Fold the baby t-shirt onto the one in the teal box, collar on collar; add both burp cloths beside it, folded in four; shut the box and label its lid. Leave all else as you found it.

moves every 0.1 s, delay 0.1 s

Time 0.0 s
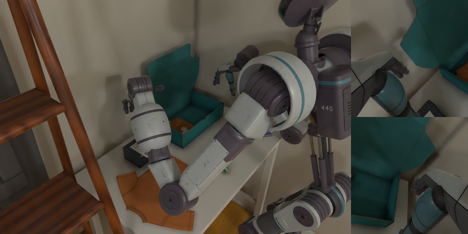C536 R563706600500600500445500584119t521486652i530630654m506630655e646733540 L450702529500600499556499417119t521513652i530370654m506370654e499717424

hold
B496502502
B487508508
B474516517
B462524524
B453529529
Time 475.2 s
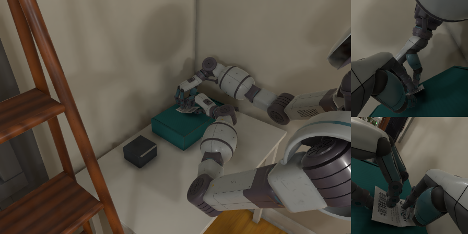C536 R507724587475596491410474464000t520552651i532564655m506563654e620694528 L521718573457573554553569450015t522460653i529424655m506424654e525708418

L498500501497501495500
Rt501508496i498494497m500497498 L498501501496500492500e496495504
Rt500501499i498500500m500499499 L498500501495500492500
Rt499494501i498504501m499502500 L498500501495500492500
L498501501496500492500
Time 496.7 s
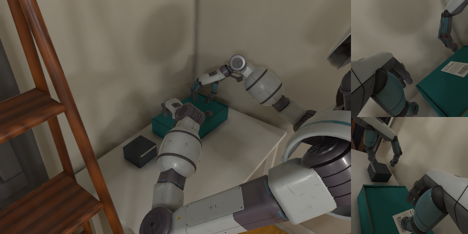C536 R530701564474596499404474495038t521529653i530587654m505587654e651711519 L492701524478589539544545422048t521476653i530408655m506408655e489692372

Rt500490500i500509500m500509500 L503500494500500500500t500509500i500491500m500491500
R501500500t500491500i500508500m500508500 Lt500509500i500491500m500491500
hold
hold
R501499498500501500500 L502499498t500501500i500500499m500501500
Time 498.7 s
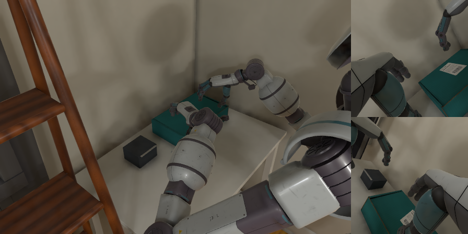C536 R539694548466594506408465515079t521509653i530608655m506608654e662721506 L503694508474588541547548426093t521499653i530386655m505386654e490694361

R506495488500504502500t500496500i500504500m500504500 L509496490500499500500t500504500i500496500m500496500e501501496
R507496488500504502500t500499500i500501500m500501500 L508496490500499501500t500502500i500498500m500498500e501501496
R506495489500504502500t500496500i500504500m500504500 L508495490500499501500t500505500i500495500m500495500e501501496
R506495489500504502500t500499500i499501500m500501500 L508495490500499500500t500502500i500498500m500498500e501501497
R506496488501503502500t500496500i499504500m500504500 L508495490501499500500t500504500i500496500m500495500e501501497
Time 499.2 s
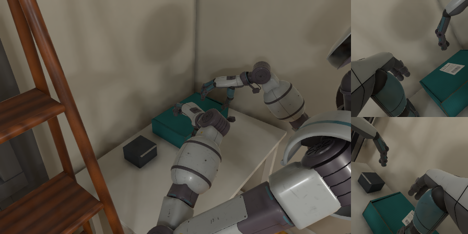C536 R542691541462592509410461522087t521505653i530612655m506612654e664724500 L508691502473587541548549427105t521505653i530379655m505380654e491695358

R506496488501503501500t500498500i500501500m500501500 L508495490t500502500i500498500m500498500e501501497
R506496488500504501500t500495500i500504500m500504500 L508495490500499500500t501505499i500495500m500495500e501501497
R506495488500504502500t500498500i500501500m500501500 L508495490500499500500t501502500i500498500m500498500e502500498
R505497491500503502500t500496500i500504500m500504500 L507497492500499501500t500504499i500497499m501495500e501501498
R503498493500502501500t500494500i500506500m500506500 L505498494t500504499i500496499m501495500e501501499
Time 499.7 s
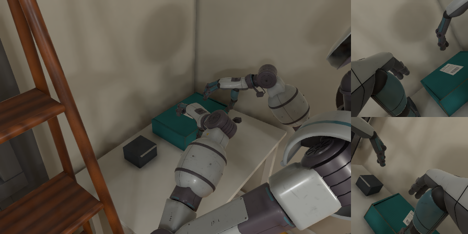C536 R545688535460591513413458527095t521500653i530616655m506616654e666727494 L512688496472587541549550429115t522510653i530374655m505375655e491695356

R501499497t500491500i500507500m500509500 Le501500500
R500499499t500490499i500506500m500510500 Lm500498500
Rt500493499i500505500m500509500 L500500500
Ri500506499m500505500
hold
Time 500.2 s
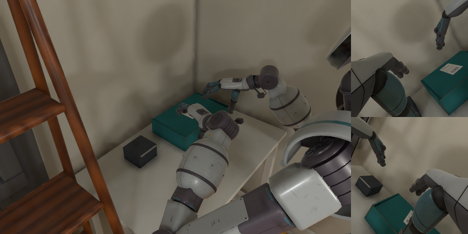C536 R545688534460591513414458528119t521487652i530627654m506629654e666728492 L512688495472587541549550429119t521513652i530370653m506370655e491695355

hold
Rt500499500
hold
hold
hold
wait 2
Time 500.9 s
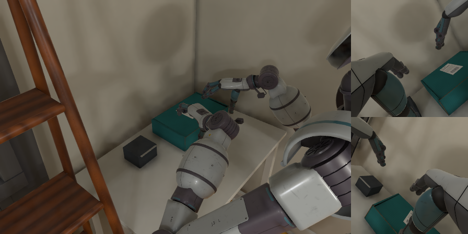C536 R545688534460591513414458528119t521486652i530629654m506630654e666728492 L512688495471587541549550429119t521513652i530370653m506370655e491695355

hold
hold
hold
hold
hold
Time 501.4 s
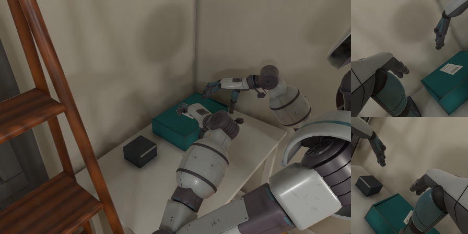C536 R545688534460591513414458528119t521486652i530629654m506630654e666728492 L512688495471587541549550429119t521513652i530370653m506370655e491695355

done
